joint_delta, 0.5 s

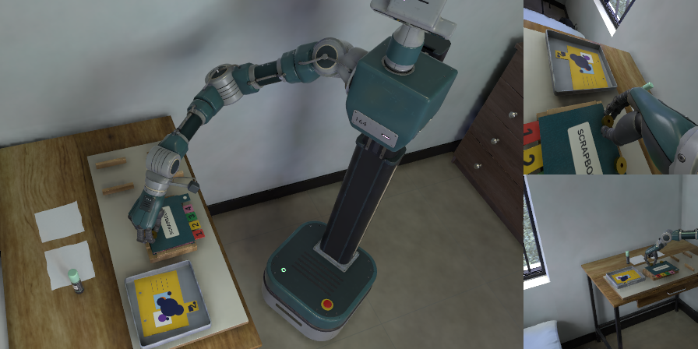R joints 31 52 -39 82 60 -48 -2, 596 -316 829, 0 0 -100, 96 29 0, 18, tips 15 29 125, 24 62 126, 7 62 125, -10 43 56, -22 42 51. Torso joints 743. Base. Camera 1039 298 2010, -54 -35 -77, -64 76 10

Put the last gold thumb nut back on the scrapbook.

R497497499494499505497504t500497500i500503500m500502500r500500500l501499501 B500500500
